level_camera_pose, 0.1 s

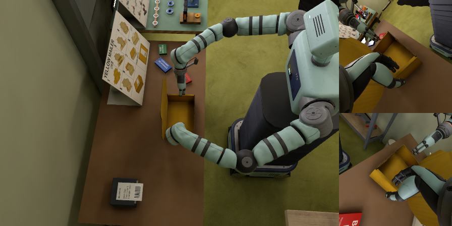R 15 1263 728, 1 99 17, -5 17 -98, 30, tips 13 18 104, 17 60 105, 4 61 105. L 2 1263 475, -1 99 -17, -5 -17 -98, 30, tips 13 -18 104, 18 -61 105, 3 -61 105. Base. Camera 2183, -4 90 43, 100 4 0
R504816432501599517495517402030t500500500i500500500m500500500 L500816369499599483495483402030t500500500i500500500m500500500 B500500500

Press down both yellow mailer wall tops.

Rm500499500 L500815368499598482495482402030i500501500
